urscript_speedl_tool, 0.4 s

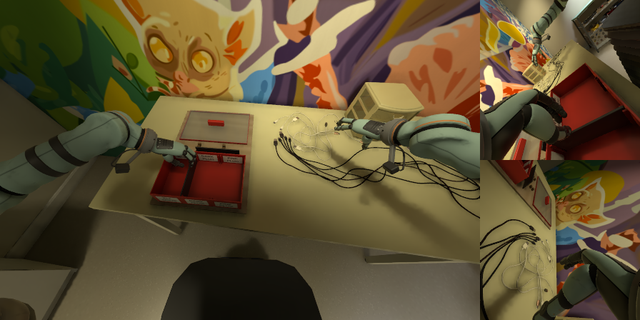R 348 392 343, 22 89 40, -68 -15 72, 81, tips 13 -10 103, 18 89 104, 3 90 105. L -172 430 266, 13 99 -1, -97 12 -20, 13, tips 11 -27 104, 18 -53 105, 4 -54 105. Base. Head 2 44. Camera 533, -1 84 55, 100 1 0

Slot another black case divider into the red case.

speedl(in_tool([0.000, 0.000, 0.000, 0.00, 0.00, 0.00]), a=5) # right
rq_move(0) # right
set_thumb([0.000, 0.000, 0.000]) # right
set_index([0.000, 0.000, 0.000]) # right
set_middle([0.000, 0.000, 0.000]) # right
speedl(in_tool([-0.058, -0.083, -0.003, -0.08, -0.09, -0.99]), a=5) # left
rq_move(213) # left
set_thumb([0.000, 0.000, 0.000]) # left
set_index([0.000, 0.000, 0.000]) # left
set_middle([0.000, 0.000, 0.000]) # left
set_base([0.000, 0.000, 0.000])
set_head([0.00, 0.00])
